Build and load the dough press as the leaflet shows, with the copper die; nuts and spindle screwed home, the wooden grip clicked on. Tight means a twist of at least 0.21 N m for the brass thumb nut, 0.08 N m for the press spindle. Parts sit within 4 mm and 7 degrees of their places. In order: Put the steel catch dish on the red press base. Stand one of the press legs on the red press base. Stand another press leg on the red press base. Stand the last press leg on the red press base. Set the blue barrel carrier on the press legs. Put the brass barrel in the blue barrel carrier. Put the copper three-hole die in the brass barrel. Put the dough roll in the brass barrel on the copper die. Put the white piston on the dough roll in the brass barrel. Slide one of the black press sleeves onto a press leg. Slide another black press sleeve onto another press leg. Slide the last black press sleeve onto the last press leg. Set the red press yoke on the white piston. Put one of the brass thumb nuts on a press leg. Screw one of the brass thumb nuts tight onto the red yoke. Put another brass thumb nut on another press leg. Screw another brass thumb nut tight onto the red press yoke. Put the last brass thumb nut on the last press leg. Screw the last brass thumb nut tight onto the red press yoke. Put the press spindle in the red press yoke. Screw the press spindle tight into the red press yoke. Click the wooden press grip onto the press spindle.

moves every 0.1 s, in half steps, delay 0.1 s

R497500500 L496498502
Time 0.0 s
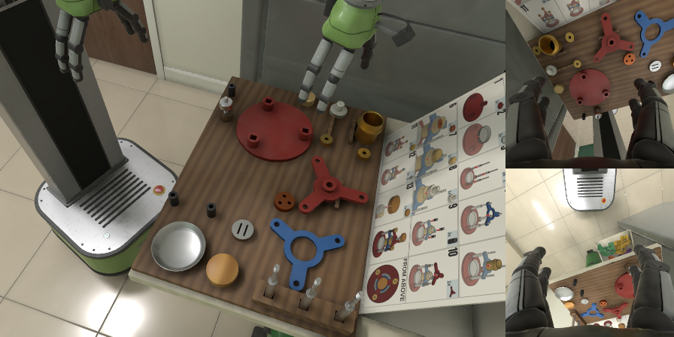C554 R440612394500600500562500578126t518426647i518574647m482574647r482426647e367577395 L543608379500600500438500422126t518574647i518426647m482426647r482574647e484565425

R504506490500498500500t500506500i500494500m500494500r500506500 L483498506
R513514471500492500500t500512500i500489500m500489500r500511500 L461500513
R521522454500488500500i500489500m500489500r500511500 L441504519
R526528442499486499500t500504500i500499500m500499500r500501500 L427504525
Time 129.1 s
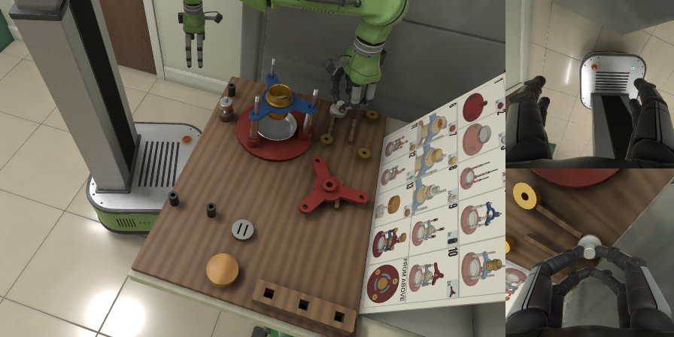C554 R565654413500600500466500594012t519486646i518514646m482506642r482494642e489583424 L463707522500600500503500400126t518574647i518426647m482426647r482574647e399604539

R481396491500502500500i500481492
R463380484500506500500
R442382474499510501500
R419400463500516503500
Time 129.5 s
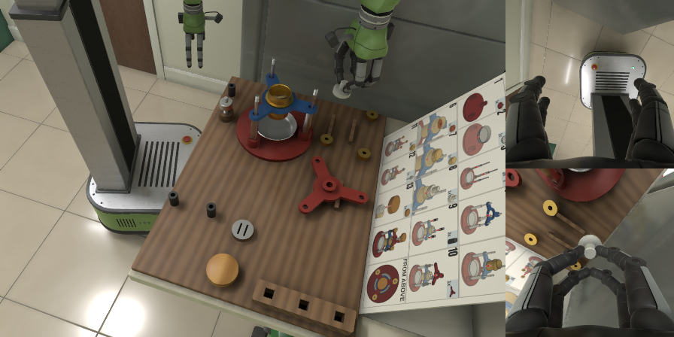C554 R560632411501600500468501595012t519487646i518515646m482506643r482494643e483579423 L463707522500600500503500400126t518574647i518426647m482426647r482574647e399604539

R401424454500520503500
R388454445502522504500
R383482443502522504500
R398502451502520504500
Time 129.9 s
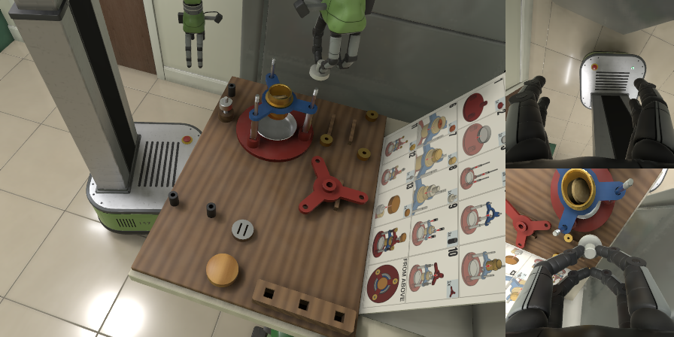C554 R540618401502600500482500598012t519487646i518515646m482506643r482494643e466579422 L463707522500600500503500400126t518574647i518426647m482426647r482574647e399604539

R424514465500514503500
R454514479499508504500
R480510492
hold
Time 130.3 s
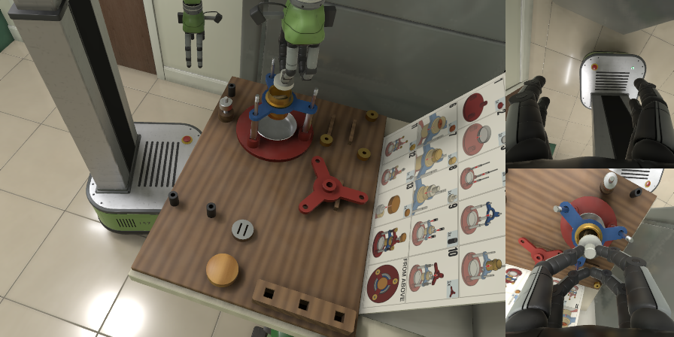C554 R526620395501600500490500600012t519487646i518515646m482506643r482494643e458581422 L463706522500600500503500400126t518574647i518426647m482426647r482574647e399604539

hold
hold
R496510499
R497522497
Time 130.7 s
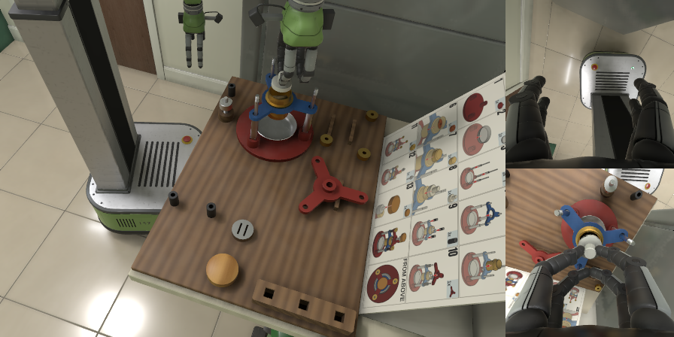C554 R526621395500600500490500600012t519487646i518515646m482506643r482494643e458580422 L463707522500600500503500400126t518574647i518426647m482426647r482574647e399604539

R499526499
R499522499
R499524501
R497526500
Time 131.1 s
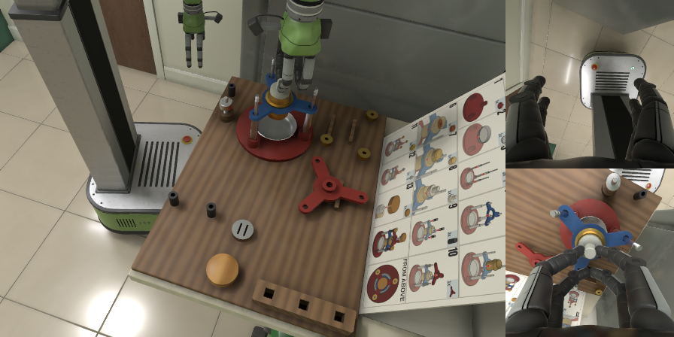C554 R526626394499600500490500600012t519487646i518515646m482506643r482494643e458583422 L463706522500600500503500400126t518574647i518426647m482426647r482574647e399604539

R499518501
hold
hold
R497498500
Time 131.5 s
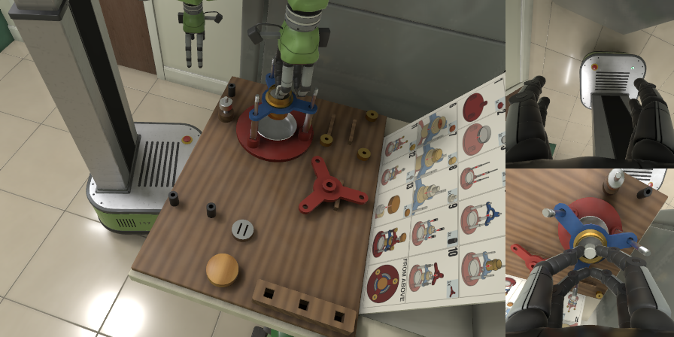C554 R526629394500600500490500600012t519487646i518515646m482506643r482494643e457586422 L463707522500600500503500400126t518574647i518426647m482426647r482574647e399604539

Rt500509496i500485494m500494497r500506497
Rt500503499i500495498m500498499r500502499
R497498500500502500500t500499500i500501500m500501500r500499500
Rt500499500m500501500r500499500
R499494501t500498500i500502500m500502500r500498500
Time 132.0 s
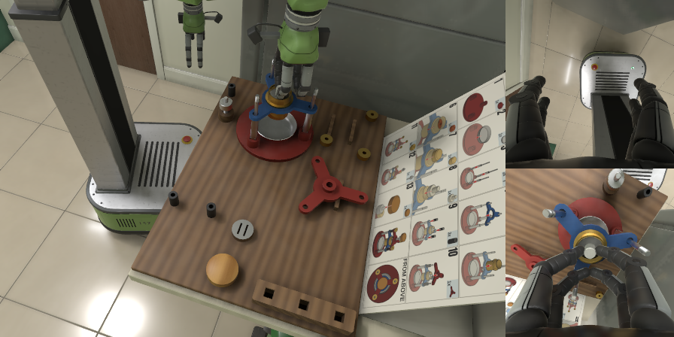C554 R526629394500600500491500600015t519486646i518517646m482507643r482493643e457586422 L463707522500600500503500400126t518574647i518426647m482426647r482574647e399604539

R499492501t500497500i500502500m500502500r500498500
R497486500t500494500i500505500m500507501r500493501
R497476500t500494500m500510502r500490502
R497460497i500503500m500511503r500490503
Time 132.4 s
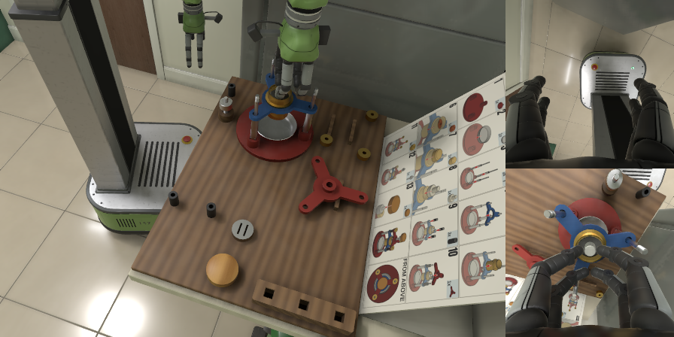C554 R526628394499600500491500600020t519482646i518519647m482509643r482490643e457585422 L463707522500600500503500400126t518574647i518426647m482426647r482574647e399604539

R487438488m500508502r500492502
R471418473m500505502r500495502
R449426452m500503501r500497501
R430448435500498500500
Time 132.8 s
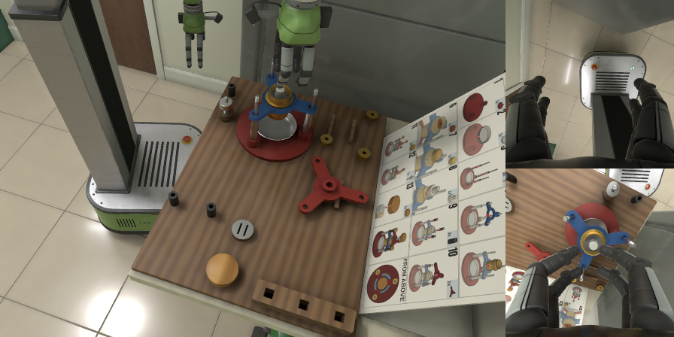C554 R522614390500600500491500600028t519478647i518522647m482520646r482480646e455575421 L463707522500600500503500400126t518574647i518426647m482426647r482574647e399604539

R418480421e464488491
R412502413e467508488 Le497502500
R411524411r500499500
R412538413
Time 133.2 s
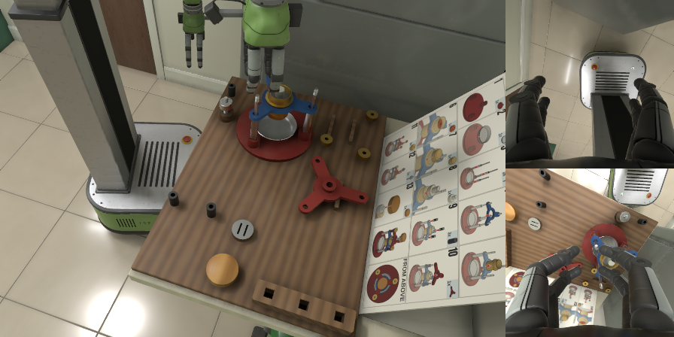C554 R508610376501600500490500600028t519478647i518522647m482521647r482479646e450574420 L463707522500600500503500400126t518574647i518426647m482426647r482574647e399605539

R415554418
R418562421e480526489
R422572425e484532488 Le500498500
R430580432
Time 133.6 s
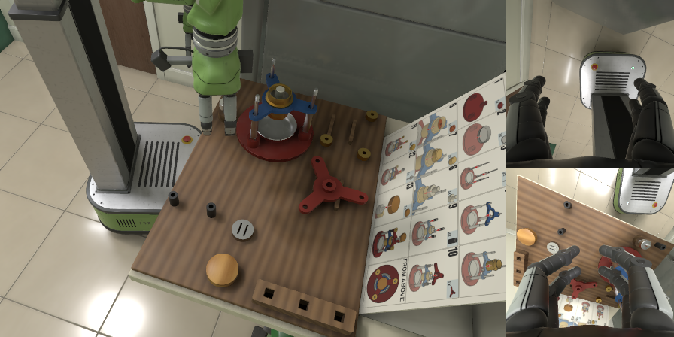C554 R490620359500600501490499600028t519478647i518522647m482521647r482478646e445579417 L463706522500600500503500400126t518574647i518426647m482426647r482574647e399605539

R440590441
R452592452
R469578471
R485556486
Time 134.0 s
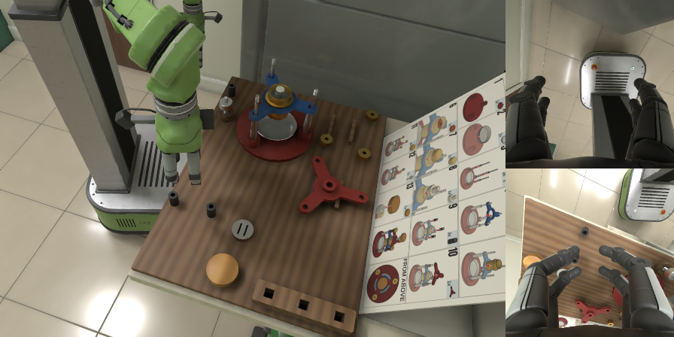C554 R478638347500600501490499600028t519478647i518522647m482521647r482478646e443587414 L463706522500600500503500400126t518574647i518426647m482426647r482574647e399604539

R496530499
hold
hold
hold
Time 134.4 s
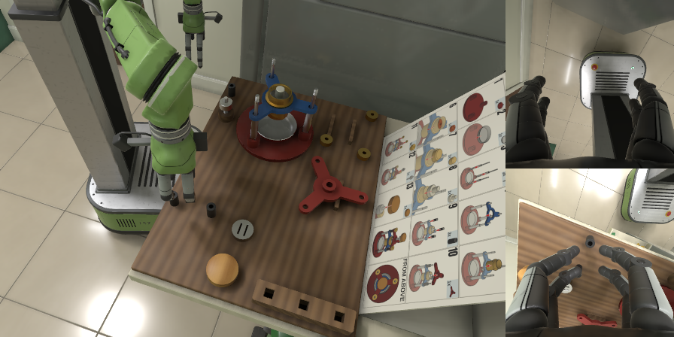C554 R476645345500600500490500600028t519478647i518522647m482521647r482478646e442591414 L463706522500600500503500400126t518574647i518426647m482426647r482574647e399604539

hold
hold
hold
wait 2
R500522503
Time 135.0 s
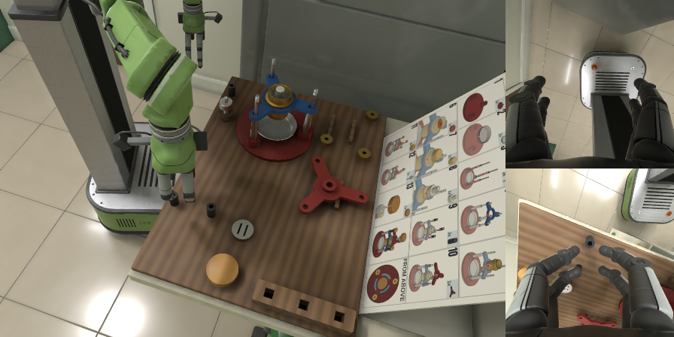C554 R476645345500600500490500600028t519478647i518522647m482521647r482478646e442591414 L463706522500600500503500400126t518574647i518426647m482426647r482574647e399604539

R500544503
R499550501
R500538500
R500522500
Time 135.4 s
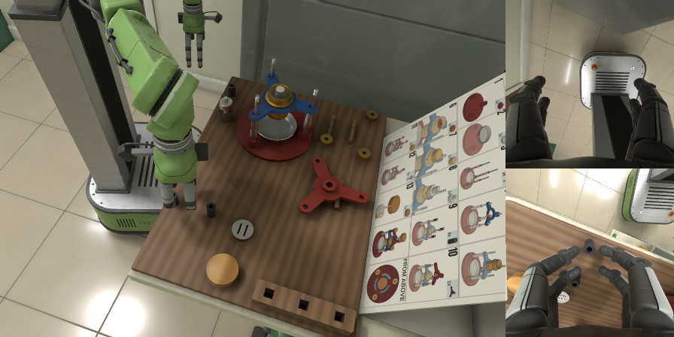C554 R476654345500600500490500600028t519478647i518522647m482521647r482478646e442593414 L463706522500600500503500400126t518574647i518426647m482426647r482574647e399604539

hold
hold
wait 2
Rt500503500i500497500m500497500r500502500
Rt500508500i500492500m500492500r500508500
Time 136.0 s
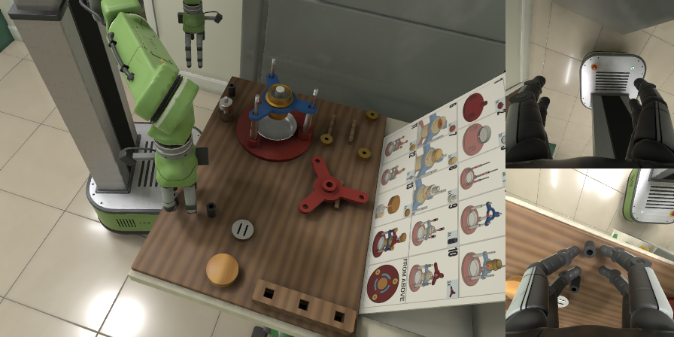C554 R476655345500600500490500600028t519478647i518522647m482521647r482478646e442594414 L463706522500600500503500400126t518574647i518426647m482426647r482574647e399604539

Rt500507500i500494500m500495500r500506500
Rt500504499i500493498m500493498r500507498
Rt500501500i500498500m500498500r500501500
Ri500499500m500496500r500504500
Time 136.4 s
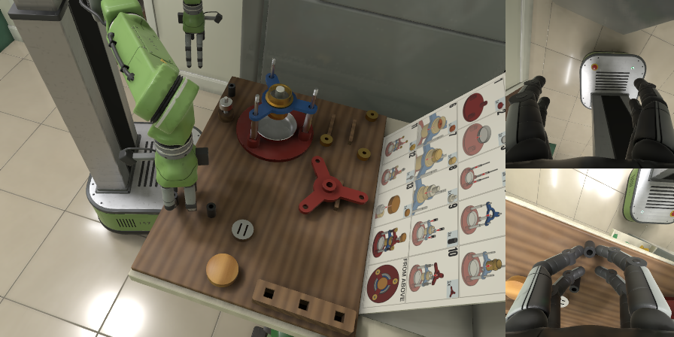C554 R476655345500600500490500600015t519484646i518515646m482514646r482485646e442594414 L463706522500600500503500400126t518574647i518426647m482426647r482574647e399604539

Rt500499500i500501500m500497501
hold
Rt500503499i500495499m500497499r500503499
Rt500510497i500487496m500490495r500509496
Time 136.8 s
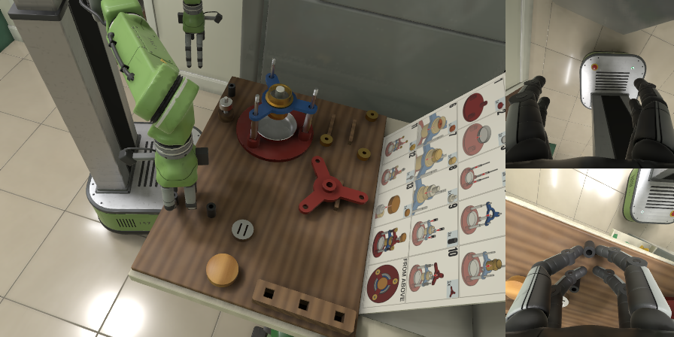C554 R476655345500600500490500600016t519484646i518516646m482511647r482488646e442594414 L463706522500600500503500400126t518574647i518426647m482426647r482574647e399604539

Rt500514494i500481492m500484491r500516492
Rt500514494i500480491m500485492r500515492
R499494501r500512494
R502476504m500489495
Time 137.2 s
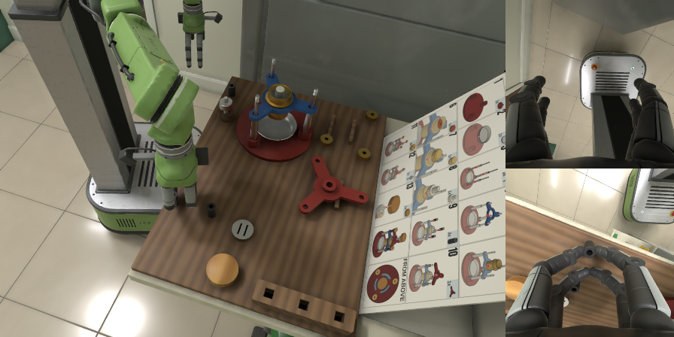C554 R476655345500600500490500600011t519487646i518514646m482505643r482494643e442594414 L463706522500600500503500400126t518574647i518426647m482426647r482574647e399604539

R507456510r500511495
R524452527
R538460544
R543478548
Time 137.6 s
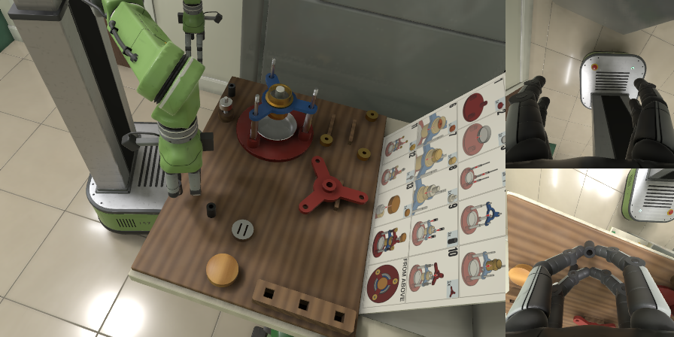C554 R479648349500600499490501600011t519487646i518514646m482505643r482494643e442592416 L463706522500600500503500400126t518574647i518426647m482426647r482574647e399604539

R535494541
R521502525
hold
R500500500
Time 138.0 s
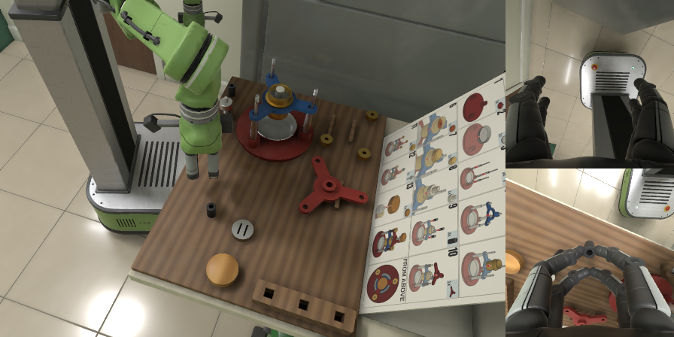C554 R486646356500600499490501600011t519487646i518514646m482505643r482494643e442592419 L463707522500600500503500400126t518574647i518426647m482426647r482574647e399604539

hold
B500499500
B498493496
B494480489
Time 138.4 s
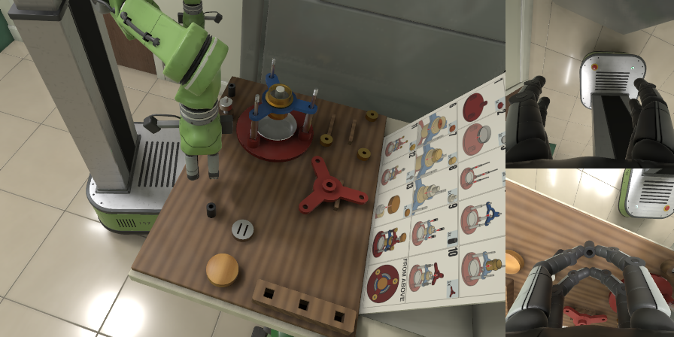C554 R486646355500600500490500600011t519487646i518514646m482505643r482494643e443592419 L463706522500600500503500400126t518574647i518426647m482426647r482574647e399604539

B490466481
B487456476
B484450472
B484448472
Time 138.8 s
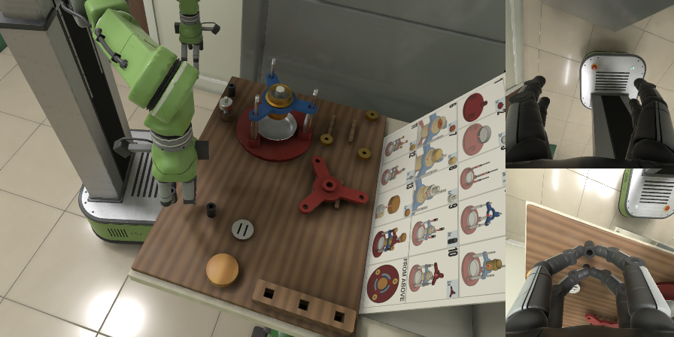C554 R475646337500600499496501600011t519487646i518514646m482505643r482494643e436592405 L462707505500600500497500400126t518574647i518426647m482426647r482574647e399604527

B485451474
B488460478
B491472484
B496487492
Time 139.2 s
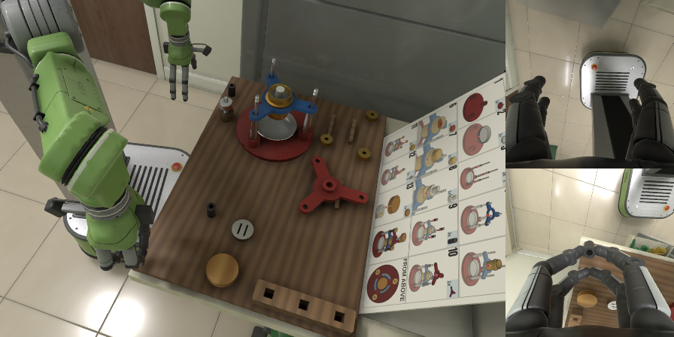C554 R458647312500600500503500600011t519487646i518514646m482505643r482494643e425592384 L457706481500600501490501401126t518574647i518426647m482426647r482574647e396604508

R503494511
hold
hold
hold
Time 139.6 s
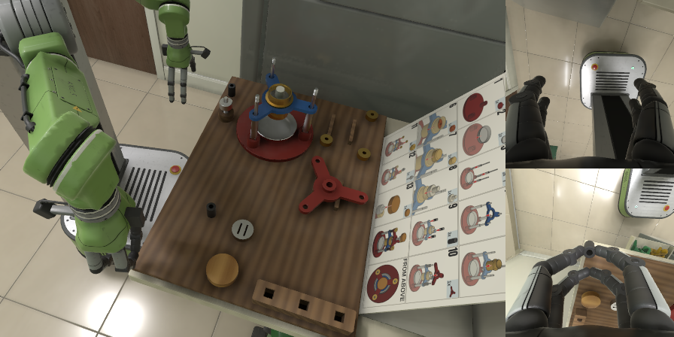C554 R457646313500600499504501600011t519487646i518514646m482505643r482494643e422592381 L457707480500600500489500401126t518574647i518426647m482426647r482574647e395604504

hold
hold
hold
hold
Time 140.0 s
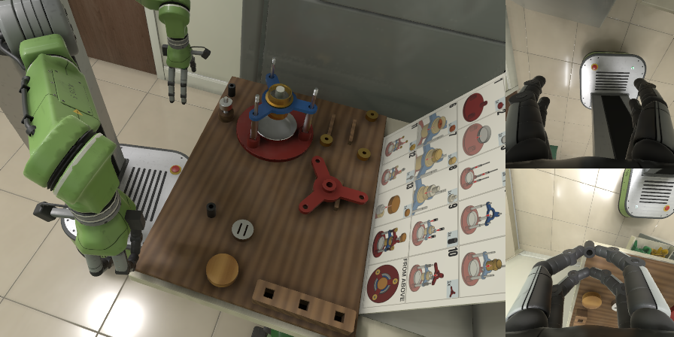C554 R457646311500600500504500600011t519487646i518514646m482505643r482494643e422592380 L457706479500600500489500401126t518574647i518426647m482426647r482574647e396604505

hold
hold
R520494513
R543486524
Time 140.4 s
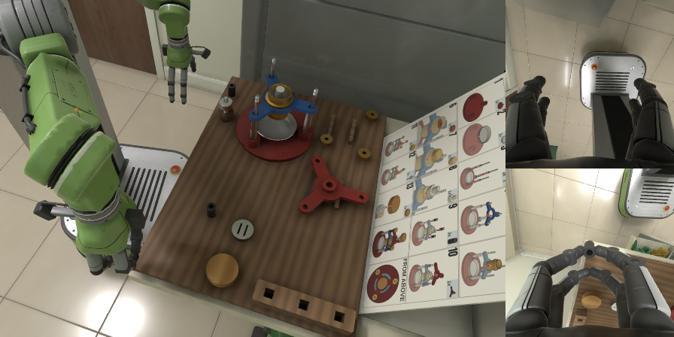C554 R457646312500600500504500600011t519487646i518514646m482505643r482494643e422592380 L457707480500600500489500401126t518574647i518426647m482426647r482574647e396604505

R572476540
R591466555
R599458567
R599452573
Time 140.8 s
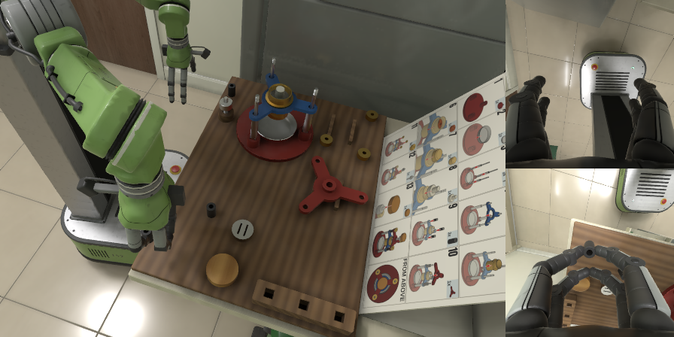C554 R473641321499600499504501600011t519487646i518514646m482505643r482494643e425591381 L457706480500600500489500401126t518574647i518426647m482426647r482574647e396604505

R595448577
R589448583
R582448588
R578446592
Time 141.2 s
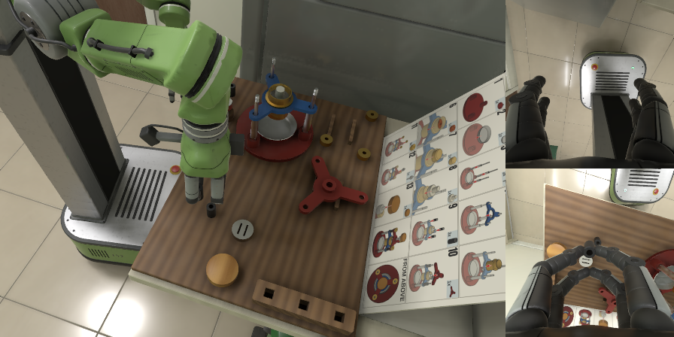C554 R492631337499600499504501600011t519487646i518514646m482505643r482494643e432588381 L457707480500600500489500401126t518574647i518426647m482426647r482574647e396604505

R574448596e534464513 Le499500501
R567450601e530454517 Le499500501
R560452605e528456520 Le499500501
R555452611
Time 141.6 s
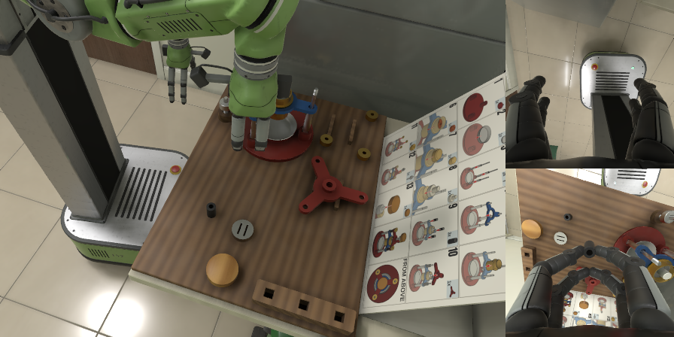C554 R508620357499600499504501600011t519487646i518514646m482505643r482494643e439581384 L457707480500600500489500401126t518574647i518426647m482426647r482574647e396604505

R548458616
R541464617
R534472622t499512496i500480491
R528480625e525488537
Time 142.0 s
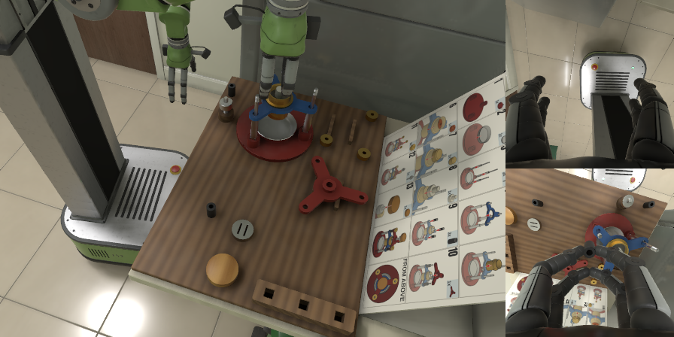C554 R518612380500600499504501600011t519487646i518514646m482505643r482494643e445575389 L457707480500600500489500401126t518574647i518426647m482426647r482574647e396605505

R521494624e520492538
R515506615e515496536
R507514589t500513494e509502528
R502516559e504506520
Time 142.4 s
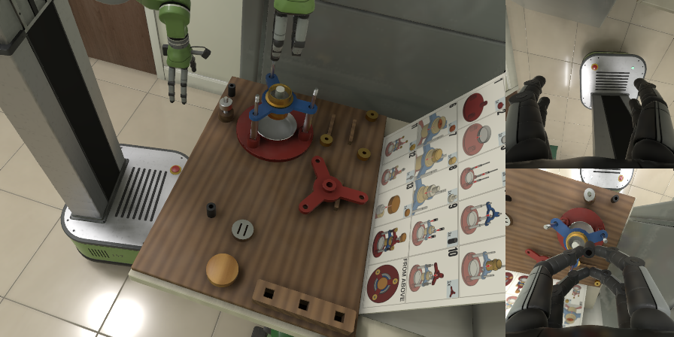C554 R523612405499600499504501600011t518486647i518513646m482505643r482494643e450573397 L457707480500600500489500401126t518574647i518426647m482426647r482574647e396604505

R500510527e500504508
R497504509e499502501
Re499502499
hold
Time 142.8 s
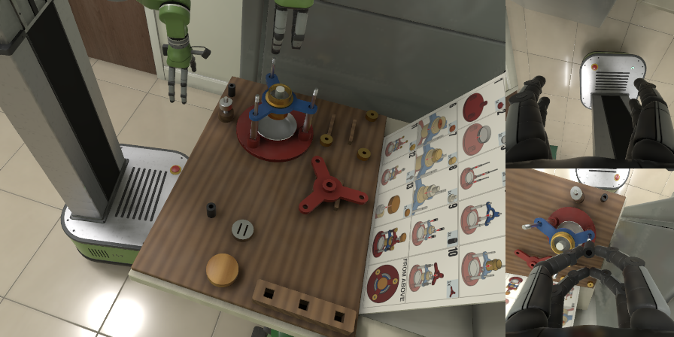C554 R523614411500600499504501600011t518486646i518513646m482505643r482494643e451573400 L457707480500600500489500401126t518574647i518426647m482426647r482574647e396604505

R499500499501500499500
R497510497
R494522497501500499500
R496526499
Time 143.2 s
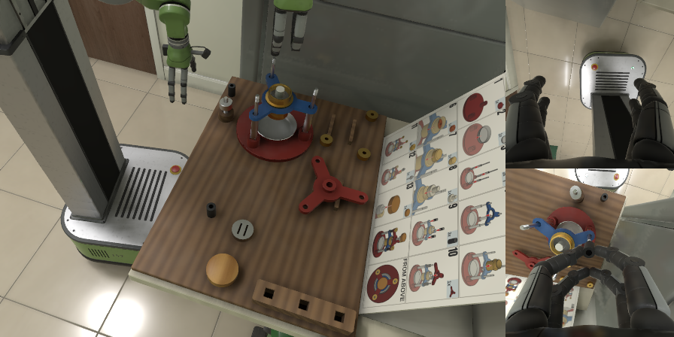C554 R523615411500600500504500600011t518486646i518513646m482505643r482494643e450574400 L457707480500600500489500401126t518574647i518426647m482426647r482574647e396604505

R497526500
R499540499
R499554499
R499552499
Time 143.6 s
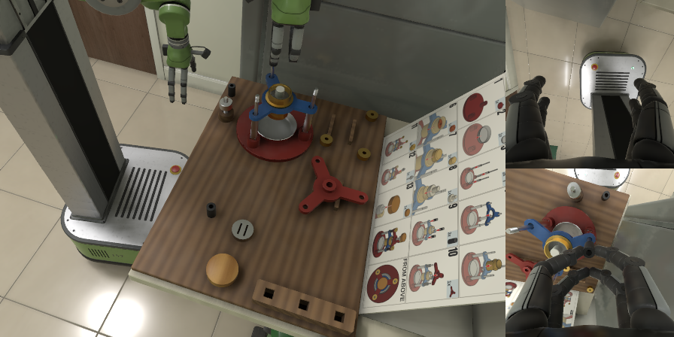C554 R523623411500600500504500600011t518486646i518513646m482505643r482494643e449579399 L457707480500600500489500401126t518574647i518426647m482426647r482574647e396604505

R499538501
R497520500
hold
hold
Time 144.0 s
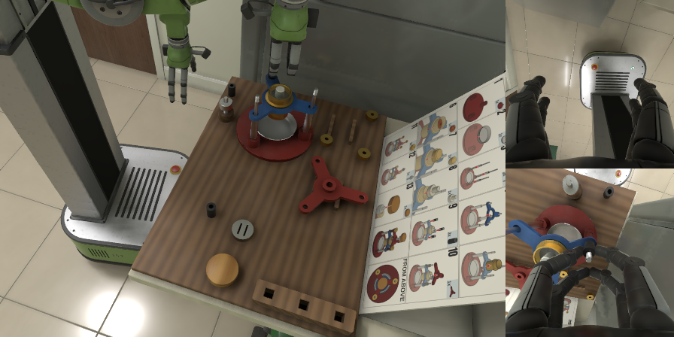C554 R523630411501600500504500600011t518486646i518513646m482505643r482494643e448583399 L457707480500600500489500401126t518574647i518426647m482426647r482574647e396604505

hold
Rt501513494i499481491
Ri499481491
Ri499481491
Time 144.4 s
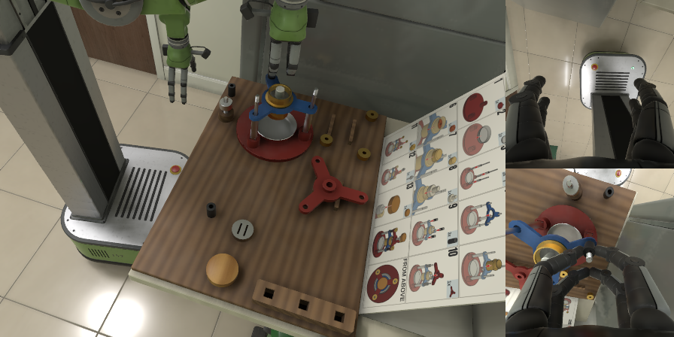C554 R523630411501600500504500600011t519486646i518513646m482505643r482494643e448584399 L457707480500600500489500401126t518574647i518426647m482426647r482574647e396604505

R496498499i499481491
Ri499481491
Ri499481491
Ri499481491
R499500499i499481491
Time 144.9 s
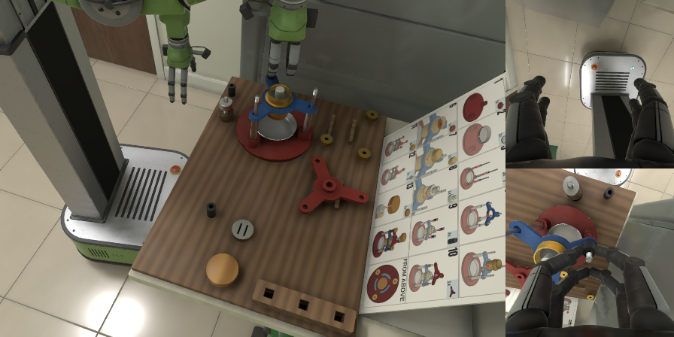C554 R523630410501600500504500600011t519486646i518513646m482505643r482494643e448584399 L457707480500600500489500401126t518574647i518426647m482426647r482574647e396604505

Rt500507498i499490497m500494498r500506498
Rt500499500i500499500m500499500r500501500
Ri500501500m500501500r500499500
Rt500498500i500501500m500502500r500499500
R497498500t500498499i500502499m500502499r500498499
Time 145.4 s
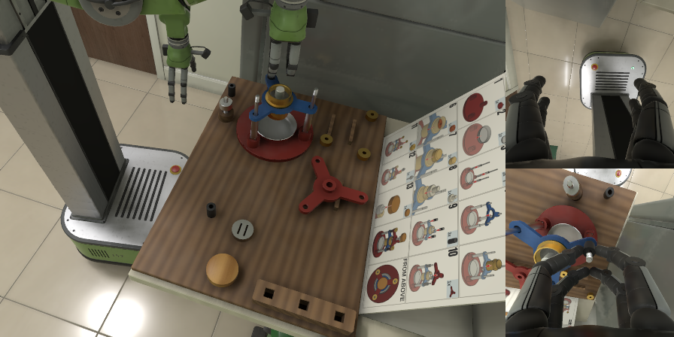C554 R523630410501600500504500600015t519484647i518515647m482506644r482492644e448584399 L457707480500600500489500401126t518574647i518426647m482426647r482574647e396604505

R497494500t500497500i500502500m500503500r500497500
R497482500t500494500i500507500m500510501r500491501
R497464500t500496500i500506500m500512502r500489502
R486448506500498500500m500511502r500490502
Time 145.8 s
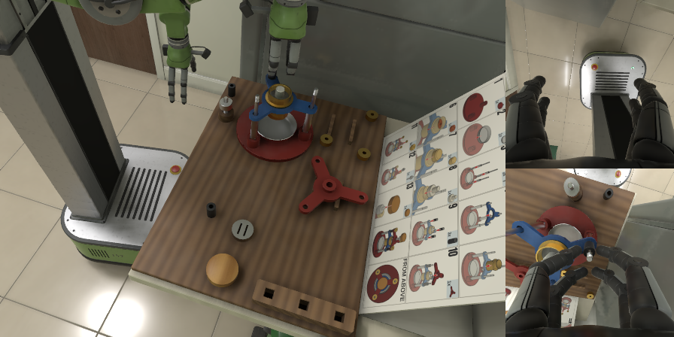C554 R523627410501600501504499600023t519480646i518519646m482512644r482487644e448583399 L457707480500600500489500401126t518574647i518426647m482426647r482574647e396604505

R465438517500494500500t499499500i500502500m500507502r500494502
R443450529500490500500r500496501
R429478538500488500500m500502501r500498501
R426522541500488503500e442512501
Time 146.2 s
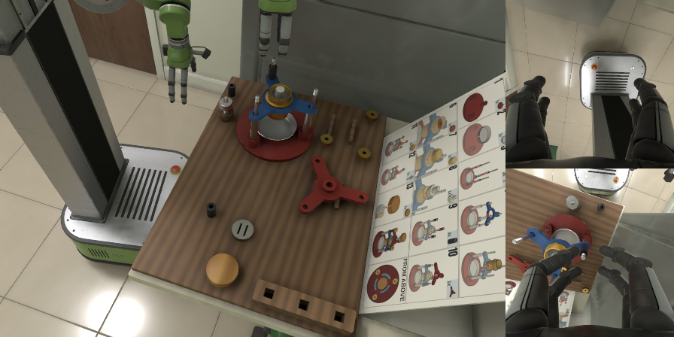C554 R515617415501600501499499600028t518478646i518522646m482521646r482479646e444578400 L457707480500600500489500401126t518574647i518426647m482426647r482574647e396604505

R431564539500488503500e442534498 Le499500501
R446596532500490503500
R464612521
R481602512500498500500
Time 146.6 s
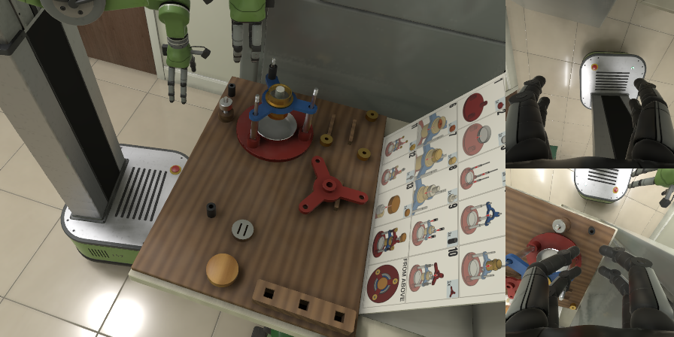C554 R503631422500600500491500600028t518478646i518522646m482521646r482478647e432585399 L457706480500600500489500401126t518574647i518426647m482426647r482574647e396605505

R492576503
R497544500
R497518500
hold
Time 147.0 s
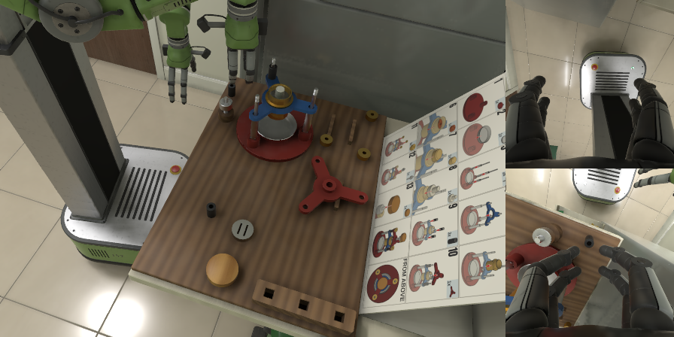C554 R501645423500600500491500600028t518478646i518522646m482521646r482478647e429593399 L457707480500600500489500401126t518574647i518426647m482426647r482574647e396605505

hold
R499500499
R500512497
R500536497500498500500
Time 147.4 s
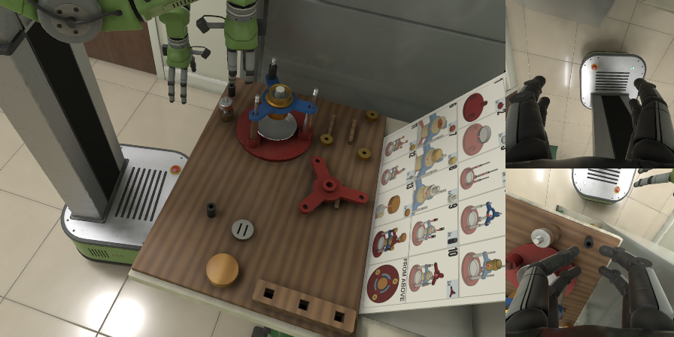C554 R501646423501600500491500600028t518478646i518522646m482521646r482478647e428593399 L457707480500600500489500401126t518574647i518426647m482426647r482574647e396605505

R500548497
R499546499
R500530500
hold
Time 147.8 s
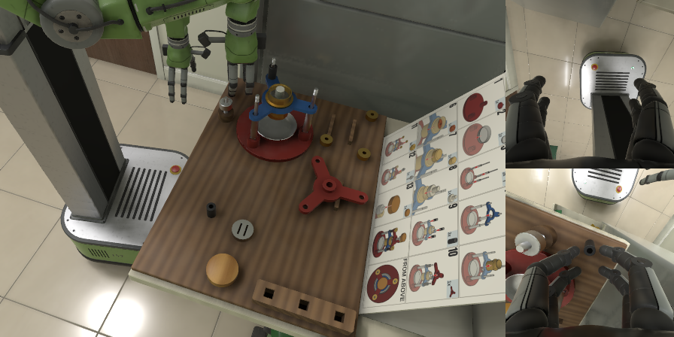C554 R501655423500600500490500600028t518478646i518522646m482521646r482478647e428596399 L457707480500600500489500401126t518574647i518426647m482426647r482574647e396605505

R497502500
hold
hold
Rt500505500i500495500m500495500r500506500
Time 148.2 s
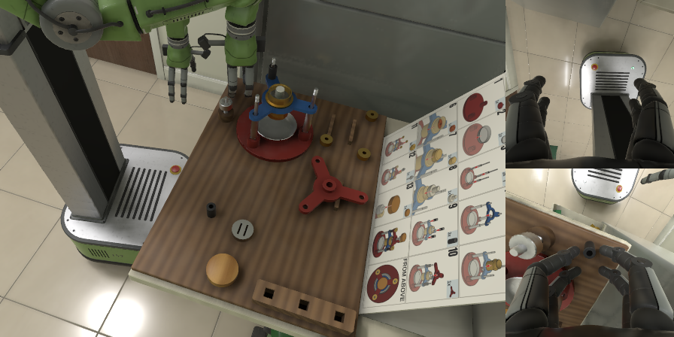C554 R501656423500600500490500600028t518478646i518522646m482521646r482478647e428596398 L457707480500600500489500401126t518574647i518426647m482426647r482574647e396605505

Rt500511500i500490500m500489500r500511500
Rt500502499i500497499m500497499r500504499
Rt500506498i500490497m500490497r500510497
Rt501500500i500501500m500497500r500503500
